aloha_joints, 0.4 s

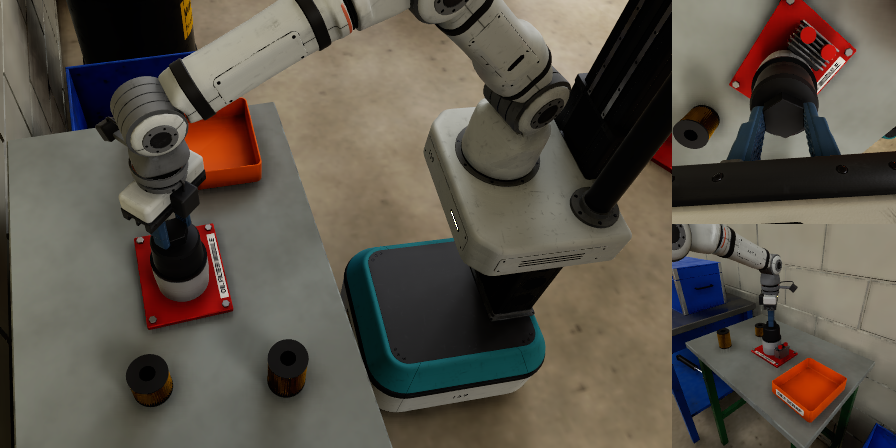R joints -17 38 74 0 68 -121, 665 185 155, 0 0 -100, -68 -74 -1, 35. Torso joints 465. Camera 605 702 906, -19 -54 -82, -98 20 10
[-0.296, 0.655, 1.293, 0.004, 1.190, -2.104, 0.32, 0.465]

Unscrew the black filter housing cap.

[-0.301, 0.660, 1.283, -0.008, 1.205, -2.152, 0.45, 0.465]
